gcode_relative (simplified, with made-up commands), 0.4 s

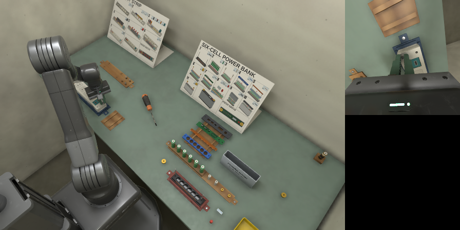R 338 363 877, 0 0 -100, -96 29 0, 8. Base. Camera 31 -435 1944, 39 38 -84, 70 -72 1

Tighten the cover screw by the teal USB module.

G91 G1 X0.0 Y0.0 Z0.0 A0.0 B0.0 C0.0 S22.6
